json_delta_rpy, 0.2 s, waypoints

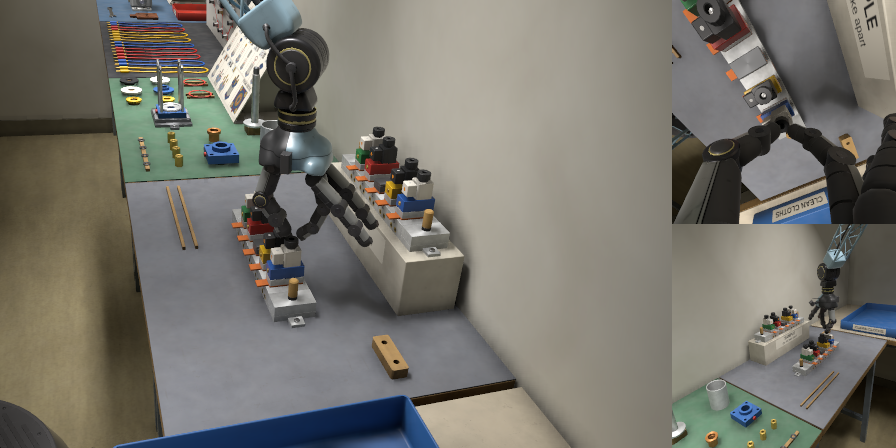R 570 -444 139, 2 -3 -100, 59 -81 4, 8, tips 0 -17 176, 30 125 157, 0 15 178, -30 125 157. Camera -73 -1199 681, 62 63 -47, 74 -66 9

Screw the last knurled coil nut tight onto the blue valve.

{"arm": {"position": {"x": -0.8, "y": 0.4, "z": -0.4}, "rotation": {"roll": 0.4, "pitch": 0.3, "yaw": 25.0}, "thumb": {"thumb_x": 0.0, "thumb_y": 0.0, "thumb_z": -0.3}, "index": {"index_x": 0.0, "index_y": -0.4, "index_z": 0.2}, "middle": {"middle_x": 0.0, "middle_y": -0.1, "middle_z": 0.5}}}
